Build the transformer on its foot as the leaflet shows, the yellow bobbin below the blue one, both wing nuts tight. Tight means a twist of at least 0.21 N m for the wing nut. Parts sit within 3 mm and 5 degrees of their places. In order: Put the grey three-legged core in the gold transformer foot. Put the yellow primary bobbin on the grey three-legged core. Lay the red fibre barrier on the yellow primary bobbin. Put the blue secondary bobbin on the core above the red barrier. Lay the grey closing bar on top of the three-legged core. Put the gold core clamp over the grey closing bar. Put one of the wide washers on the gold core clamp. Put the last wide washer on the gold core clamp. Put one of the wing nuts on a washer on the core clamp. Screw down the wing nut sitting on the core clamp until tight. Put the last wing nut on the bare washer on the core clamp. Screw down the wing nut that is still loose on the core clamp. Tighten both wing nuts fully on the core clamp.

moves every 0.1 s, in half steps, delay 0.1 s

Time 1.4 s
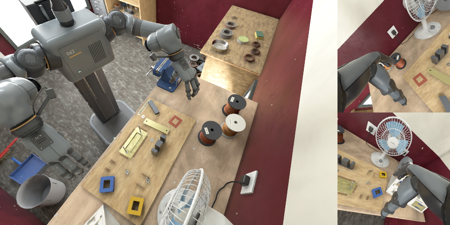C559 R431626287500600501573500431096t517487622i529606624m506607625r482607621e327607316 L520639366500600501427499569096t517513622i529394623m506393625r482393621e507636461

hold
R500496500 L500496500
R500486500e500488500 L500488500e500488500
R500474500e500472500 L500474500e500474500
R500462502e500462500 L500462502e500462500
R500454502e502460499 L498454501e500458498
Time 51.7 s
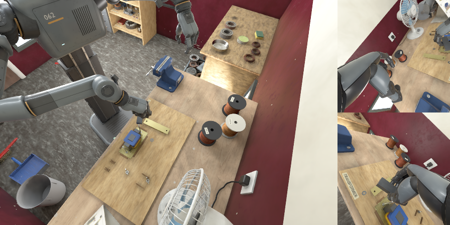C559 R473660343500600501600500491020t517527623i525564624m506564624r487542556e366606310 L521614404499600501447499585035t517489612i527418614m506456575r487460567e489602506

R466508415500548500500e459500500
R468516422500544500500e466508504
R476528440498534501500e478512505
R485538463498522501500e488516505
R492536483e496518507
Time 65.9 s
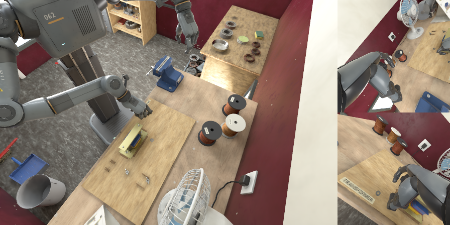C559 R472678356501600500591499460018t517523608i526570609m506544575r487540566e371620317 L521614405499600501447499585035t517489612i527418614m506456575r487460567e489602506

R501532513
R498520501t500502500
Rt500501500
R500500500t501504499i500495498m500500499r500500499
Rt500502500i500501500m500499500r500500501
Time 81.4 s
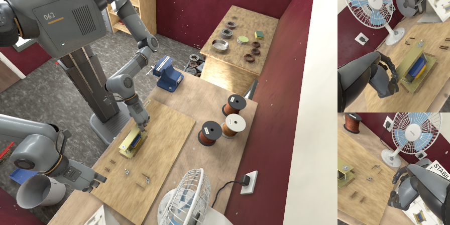C559 R439657274500600501589500455010t517528607i526565609m506544575r487540566e335581311 L472673335501600499434501575003t517469607i525443609m506456564r487458557e477640441

R552550523498464500500 L500496500t500503500i500498500
R559560527499458498500 L500494500t500503500i500497500
R561564528500456498500 L500486500t500504500i500494500m500500501r500500501
R560560525500458498500 L500474500t501501500m500501505r500501505
R548554523498466500500 L501452502m500501507r500502506e513486491
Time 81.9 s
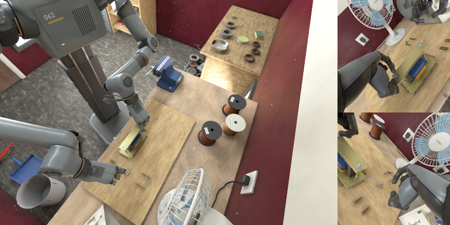C559 R453671280501600501599499487010t517528607i526565609m506544575r487540567e349591308 L472671335501600499434501575009t516473607i525439609m506456564r487458557e477640441

R537548518498474500500 L503430505i500498500m500501507r500502506
R520534509499484498500 L511412515m500500506r500501505
R509524504 L521404530500502500500t500499501
R501512502500498500500 L538418553502506500500r500500502
L554438572502508500500
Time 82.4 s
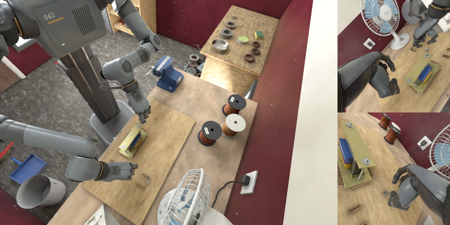C559 R462683284502600501600498508010t517528607i526565609m506544575r487540567e360599308 L474652338501600499435502576010t517473607i526435609m506457574r487460565e482636440

L565460587502508500500r500500501e531490580
L569476592501508502500e528490594
L569486592501510502500
L569490592502510500500
L566494589502510499500
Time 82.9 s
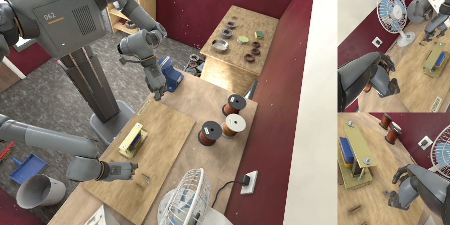C559 R462683284502600501600498508010t517528607i526565609m506544575r487540567e361599308 L491641360500600499441500581009t517472608i526435609m506457574r487460567e488634461

L561496584502508500500
L554498572502506500500
L543498556500506500500
L529500538
L517500523502502500500
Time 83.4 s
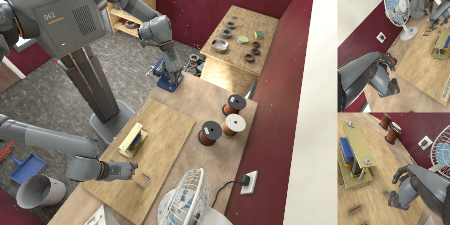C559 R462683284502600501600498508010t517528607i526565609m506544575r487540567e361599308 L507640381499600500447500585009t517472608i526435609m506457574r487460567e486630484

L508500510
hold
hold
R500504500e504494499
R498510500
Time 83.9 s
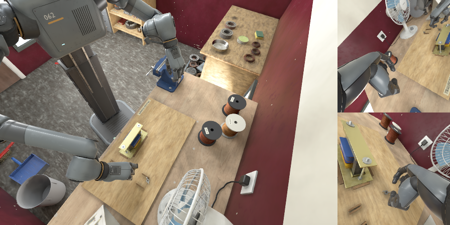C559 R462683284502600501600498508010t517528607i526565609m506544575r487540567e360599308 L509640384499600501448499585009t517472608i526435609m506457574r487460567e486630486

R498518500500498500500
R498528500
R500536500
R500536498
R500528500
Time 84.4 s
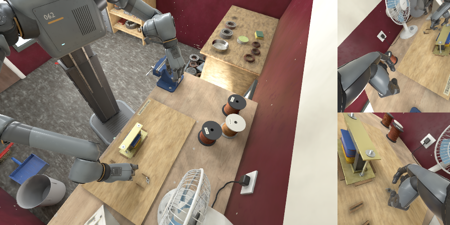C559 R461689284502600501600498509010t517528607i526565609m506544575r487540567e363602309 L509640384499600501448499585009t517472608i526435609m506457574r487460567e486630486

R500518500
R500508500
hold
hold
Rt500505500i499495500
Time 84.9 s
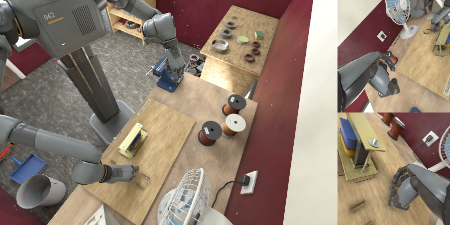C559 R461694284502600501600498509010t517528607i526565609m506544575r487540567e364605310 L509640384499600501448499585009t517472608i526435609m506457574r487460567e486630486

hold
Ri499495500
Ri499495499
Ri499495500
Rt500501500i499495500
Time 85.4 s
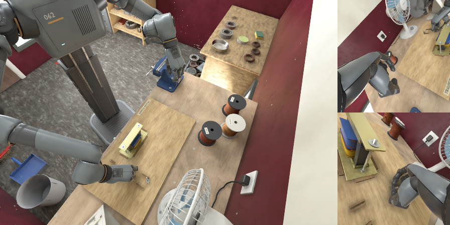C559 R461694284502600501600498509002t517533607i525559609m506544575r487540567e364605310 L509640384499600501448499585009t517472608i526435609m506457574r487460567e486630486

Rt500499499i500499499
Rt501502498i500498497m500500498r500500498
Rt501506497i499496496m500500497r500500497
hold
Rt501507498i499494498m500500497r500500497
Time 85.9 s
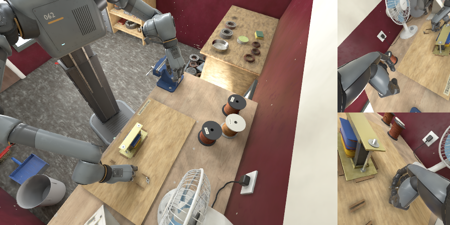C559 R461694284502600501600498509001t517533606i525557608m506544573r487540564e364605310 L509640384499600501448499585009t517472608i526435609m506457574r487460567e486630486

Rm500500497r500500497
R500496500i499493497m500500497
R500490500t501507498i499492496m500500497r500500497
R500482500t502507498m500500497
R500472502
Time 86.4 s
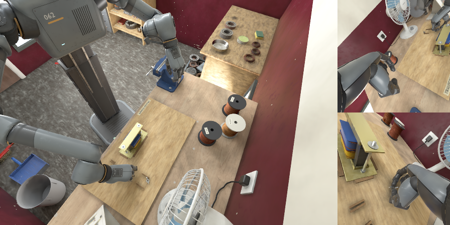C559 R461692284502600501600498509000t516534607i525556609m506544568r487540560e364604310 L509641384499600501448499585009t517472608i526435609m506457574r487460567e486630486

R500458502m500500497r500501498
R500436506
R504412516e478448488
R509406539500502500500m500501498r500501499
R515418572500506500500
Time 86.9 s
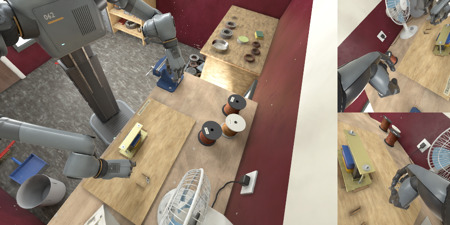C559 R462675286502600501600498509000t517534607i525556609m506544565r487541558e359596308 L509640384499600501448499585009t517472608i526435609m506457574r487460567e486629486

R520442600500508500500
R525464614502508500500r500501499
R525482620502508500500
R527492620502508500500
R526500610500508500500
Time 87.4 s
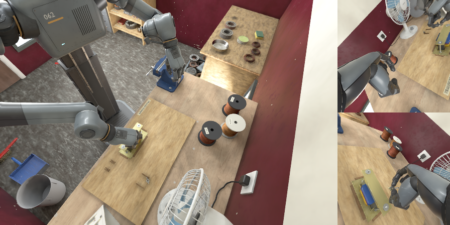C559 R468664315502600501600498502000t517534608i525556609m506545563r486543557e356591307 L509640384499600501448499585009t517472608i526435609m506457574r487460567e485629486

R520504592500506500500
R514510566500504498500
R509516537
R502516517
hold
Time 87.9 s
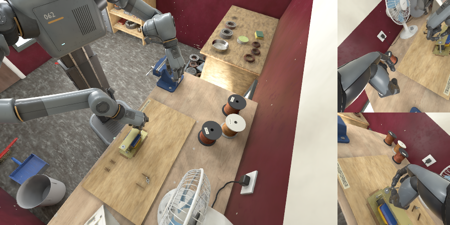C559 R472666334502600501600498498000t517534608i525556609m506545563r486543556e361600309 L509640384499600501448499585009t517472608i526435609m506457574r487460567e485629486

R500502500
hold
hold
hold
R498502500496500499500
R498506500491500496500
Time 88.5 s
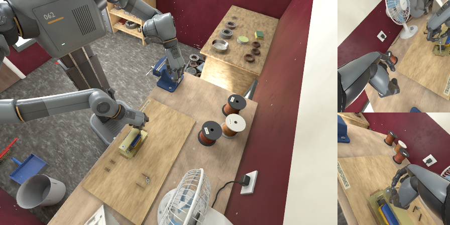C559 R472667334502600500600498498000t517534608i525556609m506545563r486543556e361601309 L509640384499600501448499585009t517472608i526435609m506457574r487460567e485629486

R500510502491500496500
R500510502
R500510502
R500512500
R500512500
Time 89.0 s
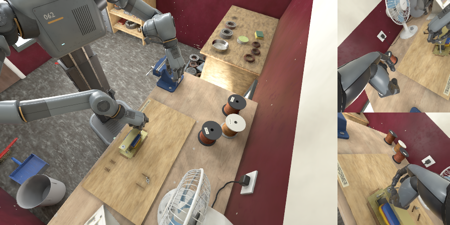C559 R472669334504600496600496498000t517534608i525556609m506545563r486543556e361604310 L509640384499600501448499585009t517472608i526435609m506457574r487460567e485629486

R500508500e502502500
Re502498499
R500506500t502508497i500491495
hold
hold
R498506500500520500500
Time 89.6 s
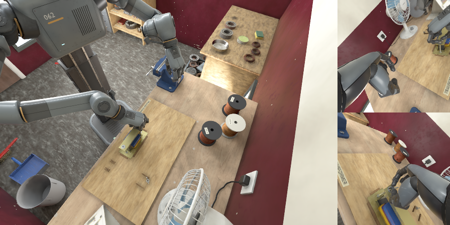C559 R472670334505600495600495498000t517534607i525556609m506545563r486543556e361604310 L509640384499600501448499585009t517472608i526435609m506457574r487460567e486630486

R498506500500542500500
R496506499500564500500
R496506499500582500500e530556526
R496506501500590500500
R496506501500592500500
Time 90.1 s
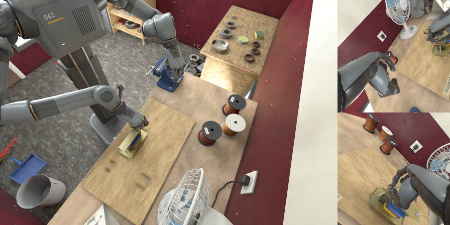C559 R471670334502600494589495456000t516534607i525556609m506545563r486543556e364614313 L509640384499600501448499585009t517472608i526435609m506457574r487460567e486630486

R496506501500592502500e570550542
R496506501500594502500
R498506501500592502500
R497506503500588502500e570532557
R499506504500574500500e570476516
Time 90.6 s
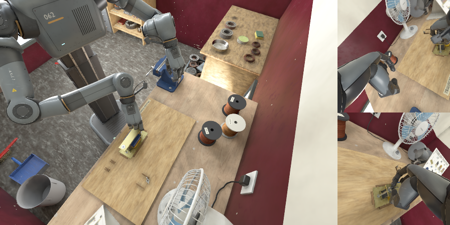C559 R470670334497600495525496403000t516534607i525556609m506545563r486543556e381627326 L509640385499600501448499585009t517472608i526435609m506457574r487460567e486630486

R500506502500552500500e562428476
R498504500500528502500e539442477
R498504500500512502500
hold
hold
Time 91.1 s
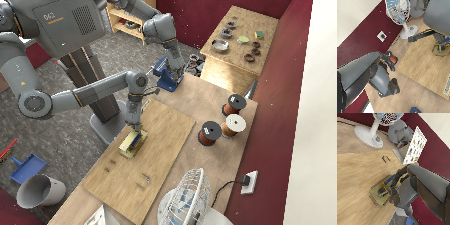C559 R470670335495600496484495401000t516534607i525556609m506545563r486543556e393619325 L509641384499600501448499585009t517472608i526435609m506457574r487460567e485630486

Rt502506498i499493496
Rt501502499i500498499
Rt500499500i500501500
Rt500498500i500502500
Rt500497500i500503500
Rt500497500i500503500
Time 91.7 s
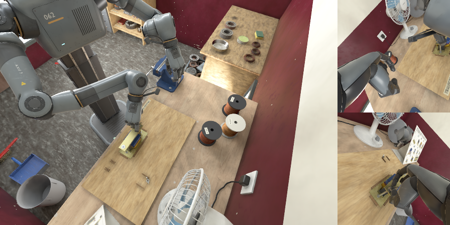C559 R470670335495600496484496401001t516533607i525557609m506545563r486543556e393619325 L509640384499600501448499585009t517472608i526435609m506457574r487460567e486630486

Rt500494500i501507500m500500502r500499502
R500500500t501496500m500499506r500499505
Rt501499501i500504500m500498507r500497506
Rm500499507r500498506
Rm500500506r500499505
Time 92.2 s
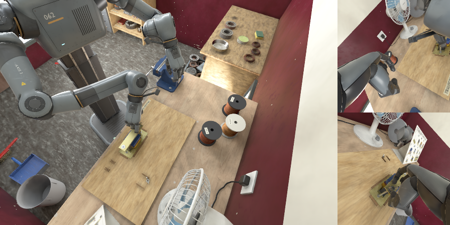C559 R470671334495600496484496401010t517528607i526564609m506543569r487541561e393619325 L509640384499600501448499585009t517472608i526435609m506457574r487460567e486630486

R500496502503500495500r500500504
R501494504507500489500
R500496502506500491500
hold
hold
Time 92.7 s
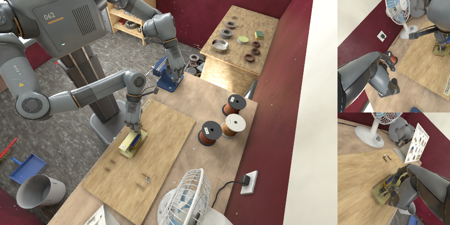C559 R470670335500600500484500401009t517529608i526564609m506543574r487540566e391619324 L509640384499600501448499585009t517472608i526435609m506457574r487460567e486630486

L500500500
R500500502500496500500t501502500i500497500
R500494500500476500500t501502499i500497499
R499490498500450500500t501508496i499492496m500500498r500501498e468468465
R499488496500418500500t500500499i500499499m500500501r500501500e445452449
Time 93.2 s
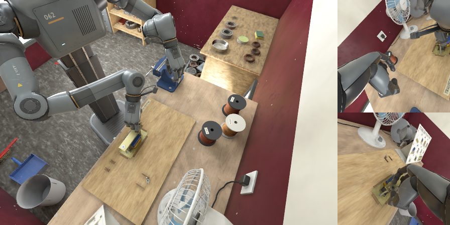C559 R470670335500600500491500400006t517530608i525562609m506543574r487540566e389618323 L509641384499600501448499585009t517472608i526435609m506457574r487460567e486630486

R500488494500396500500t500505498i499495498m500500499r500500499e422442443
R499488496502386500500t499497502i500503502m500500501r500500501e414438449
R501488496502382500500t500501500i500498500e413438459
R502488499502382499500t499497502i500503502r500500501e425438471
R504488499502384499500t500498501i500502501e442432477
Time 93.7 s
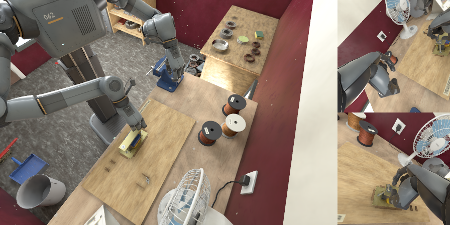C559 R470667334499600500575501434002t517533607i525559608m506543574r487541566e371604310 L509640384499600501448499585009t517472608i526435609m506457574r487460567e485630486

R504492499502394499500e471432484
R505496497502406499500e501430490
R504498499502416499500e528416495 Le500502500
R505498497502430499500
R505496495500440500500
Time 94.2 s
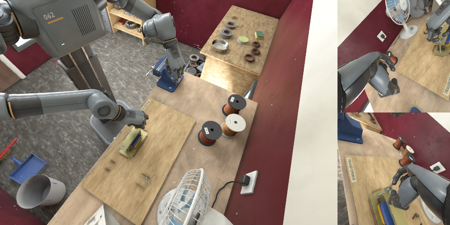C559 R471666334499600500597501523005t517531608i525561609m506543574r487541567e367584306 L509640384499600501448499585009t517472608i526435609m506457574r487460567e485630486

R504498499500442500500
R503498503502438500500
R501498504501426502500e537538507
R503498505502416500500
R505500505502404500500
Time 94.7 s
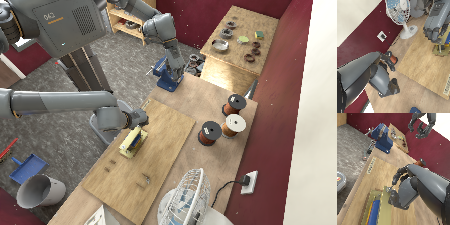C559 R471665334500600500567500574005t517531608i525561609m506543574r487541567e376583308 L509640384499600501448499585009t517472608i526435609m506457574r487460567e485630486

R503506505500392502500e590540535
R501512504500398502500
R501516504500420502500
R500518502500468502500e534510521
R499514498498518501500e489498495
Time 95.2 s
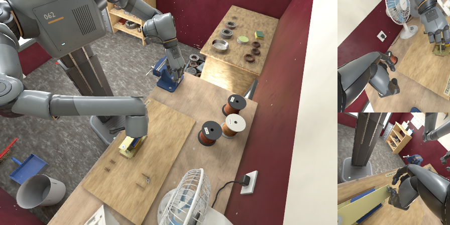C559 R472667335500600501487499599005t517531608i525561609m506543574r487541567e396593316 L510641384499600501448499585009t517472608i526435609m506457574r487460567e485629486

R495508495498564501500e450490471
R495504495500598500500e420480459
R495500495500606500500
R497498497500598498500
R499500498500588498500e447446482
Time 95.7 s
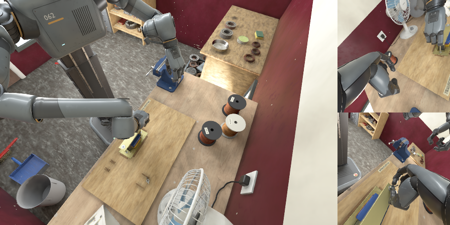C559 R472670334499600500545501589005t517531608i525561609m506543574r487541567e383589310 L509640384499600501448499585009t517472608i526435609m506457574r487460567e486630486

R498500500500570498500
R500498500500550498500e492442500
R500498498500542498500t500501500 Le501496502
R500498498500542500500
R500500500500542500500
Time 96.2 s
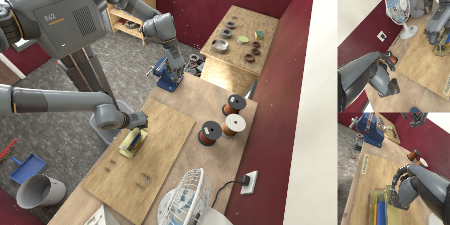C559 R471670334499600500588500547005t517531608i525561609m506543574r487541567e377574308 L509640384499600501448499585009t517472608i526435609m506457574r487460567e486630486

R496502501500546500500
R496502501500562500500
R496502499500578498500t501500500
R496500499499590498500e483576504
R498500501499604498500
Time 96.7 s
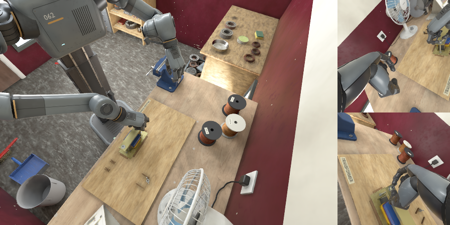C559 R471670334499600501600501497004t517532608i525562609m506543574r487541567e368586307 L509640384499600501448499585009t517472608i526435609m506457574r487460567e486629487

R498500501499614498500i500499500
R498500501500618500500e566558525
R498500501500618502500
R500500502498618501500e588552543
R499500504498608501500t501500499
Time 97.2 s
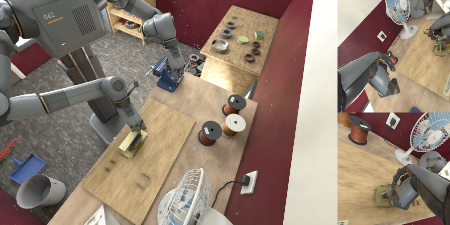C559 R470670334501600502549501413005t517531608i525561609m506543574r487541567e379603312 L509640384499600501448499585009t517472608i526435609m506457574r487460567e486629487

R499498504498584501500
R497500503500556502500
R498500501501526502500t501501500
hold
R500500500500500502500t501502500
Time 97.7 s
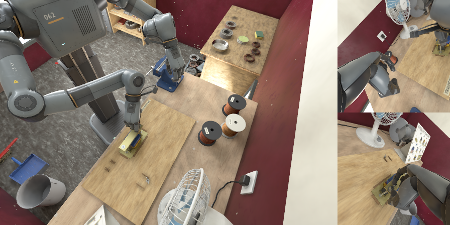C559 R470670335501600500484501401005t517530607i525561609m506543574r487541567e392613321 L509640384499600501448499585009t517472608i526435609m506457574r487460567e486629487

hold
hold
R498498500500476500500
R499494498500448500500e469468469
R499490496500418500500
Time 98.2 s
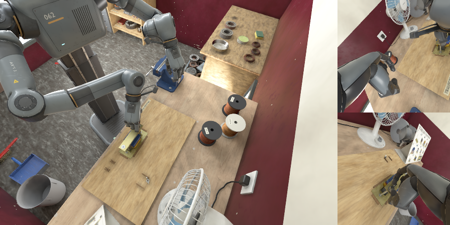C559 R470669335500600500491500400004t518531608i525561609m506543574r487541567e391612320 L509641384499600501448499585009t517472608i526435609m506457574r487460567e486629487

R499488496502396500500t500499500
R499490496502386500500t499499500e413438453
R501488496500384500500e417434462
R502488499500380500500e426436473
R502490499502384499500e442440483
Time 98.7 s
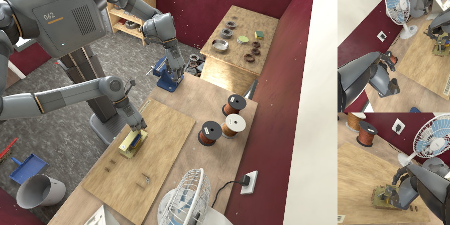C559 R470667334499600500575501434005t517531607i525561609m506543574r487541567e373597309 L509640384499600501448499585009t517472608i526435609m506457574r487460567e486629487

R502492499502398499500e469438490
R504496499502412499500
R504498499502422500500
R504498499502436500500
R505498497502446500500e541448508
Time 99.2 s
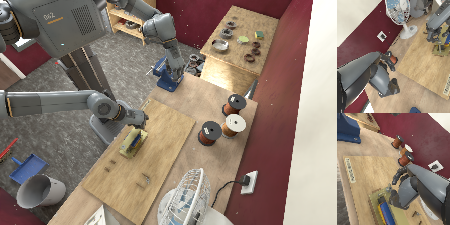C559 R471666334499600500598501519005t517531607i525561609m506543574r487541567e369580307 L509640384499600501448499585009t517472608i526435609m506457574r487460567e486629487

R504498499500452500500e526494504
R502498500500452500500
R500500502502446500500
R501498502502430500500
R503500505500418502500
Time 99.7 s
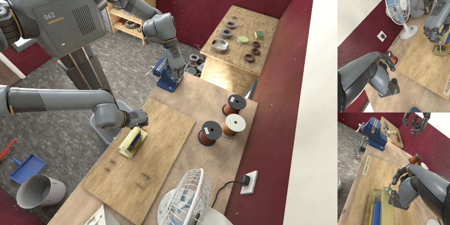C559 R472665334500600500578500562005t517531607i525561609m506543574r487541567e375578307 L509640384499600501448499585009t517472608i526435609m506457574r487460567e486629487

R503502505500406502500
R503506505500392502500e584542534
R501510504501398502500
R501516504501418502500
R500518502
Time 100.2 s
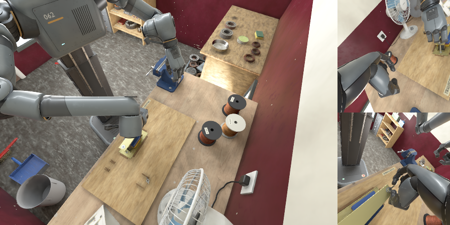C559 R472666335500600501502499600005t517531607i525561609m506543574r487541567e392591314 L509640384499600501448499585009t517472608i526435609m506457574r487460567e486629487

R498514500498514501500e495498497
R495510495498562501500e454486472
R496504493498594500500e422478459
R496502493498606500500
R497500495500600498500e421458472
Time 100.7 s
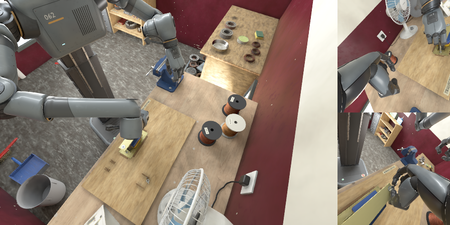C559 R472670335499600500523500597005t517531607i525561609m506543574r487541567e388590312 L509641384499600501448499585009t517472608i526435609m506457574r487460567e486629487

R497500497500590498500 Le500500500
R499500498500572498500t501500500e469446490
R500500500500554498500e494446499
R500498498500542498500e509444504
R499498498500538498500
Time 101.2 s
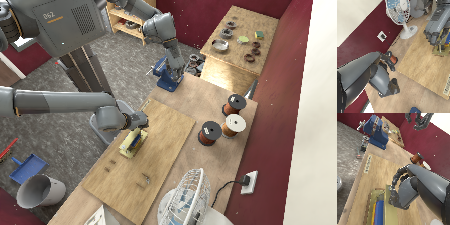C559 R472670334499600500584501555005t517531608i525562609m506543574r487541567e377577308 L509640384499600501448499585009t517472608i526435609m506457574r487460567e486629487

R498498500500538500500e490484499
R498500501500538500500i500499499
R496502501500552500500
R496502499500570498500
R496500499500584498500
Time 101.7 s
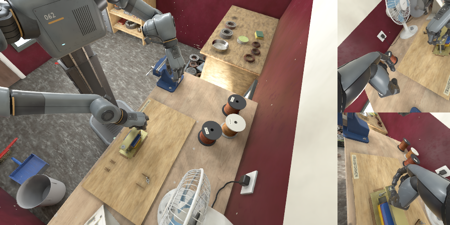C559 R471670334499600500597501525005t517531608i525561609m506543574r487541567e372579307 L509640384499600501448499585009t517472608i526435609m506457574r487460567e486629487

R496500499499598498500e496572507
R498500501498612500500t500501500
R498500501498618500500e555560520
R498500501500618500500e574552527
R498500501498618500500
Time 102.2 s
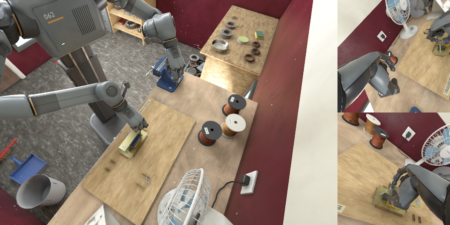C559 R470670334500600501574501432005t517531608i525562609m506543574r487541567e373598309 L509640384499600501448499585009t517472608i526435609m506457574r487460567e486629487

R497500503498616501500e585556548
R499500506500596502500
R499500506500570502500
R499500504500540502500t501501500
R498500501500514502500i500500501
